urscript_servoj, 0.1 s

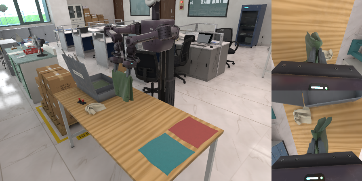R joints 91 30 -96 107 -81 -15 75, 484 -81 1141, 25 0 -97, -97 -2 -25, 8. L joints 101 32 -107 111 -73 -10 79, 480 102 1141, 25 1 -97, 97 2 25, 8. Torso joints 943. Base. Camera 1263 1212 1674, -55 -71 -44, -78 63 -5
servoj([1.5931, 0.5222, -1.6783, 1.8608, -1.4101, -0.2623, 1.3090]) # right
rq_move(236) # right
servoj([1.7567, 0.5581, -1.8733, 1.9309, -1.2769, -0.1808, 1.3720]) # left
rq_move(236) # left
set_torso([0.943])
set_base([0.000, 0.000, 0.0000])

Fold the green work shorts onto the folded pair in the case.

servoj([1.5937, 0.5222, -1.6781, 1.8623, -1.4113, -0.2632, 1.3105]) # right
rq_move(240) # right
servoj([1.7573, 0.5602, -1.8732, 1.9354, -1.2778, -0.1831, 1.3744]) # left
rq_move(239) # left
set_base([0.000, 0.000, -0.0001])
